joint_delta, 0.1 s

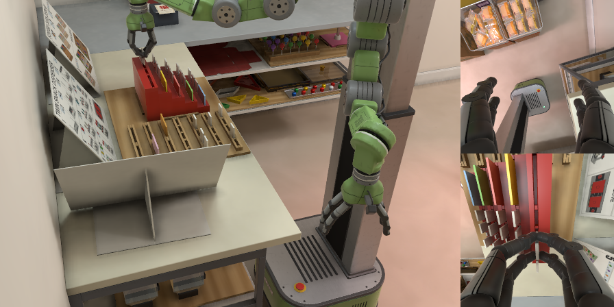R joints 23 30 35 47 120 147 97, 587 -410 1059, 0 0 -100, 100 0 0, 0, tips 19 -5 145, 18 6 145, -18 8 146, -18 -8 146. L joints 62 -29 67 72 125 141 -136, 244 506 971, 0 0 -100, 95 -32 0, 126, tips 18 74 147, 18 -74 147, -18 -74 147, -18 74 147. Torso joints 826. Base. Camera 840 1282 1872, -26 -76 -60, -95 32 2

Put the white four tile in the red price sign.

R499496504502498503498500t500508496i500487494m500485493r500515493 B500500500
